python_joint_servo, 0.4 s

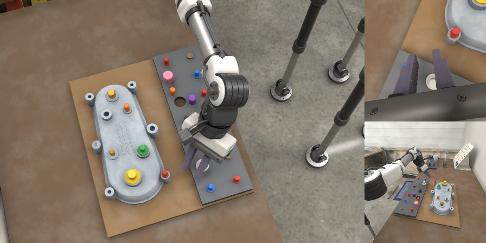R joints 22 93 -84 107 69 -76 -124, 747 316 94, 44 28 -85, 53 -85 0, 22. Torso joints 567. Base. Camera 885 649 1134, -14 -39 -91, -93 36 -1
arm.servo_j([0.384, 1.617, -1.460, 1.874, 1.199, -1.333, -2.170])
arm.gripper.move(0.022)
torso.move(0.567)
base.move(0.000, 0.000, 0.000)

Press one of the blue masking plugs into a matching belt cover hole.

arm.servo_j([0.355, 1.591, -1.479, 1.976, 1.163, -1.345, -2.119])
arm.gripper.move(0.026)
torso.move(0.569)
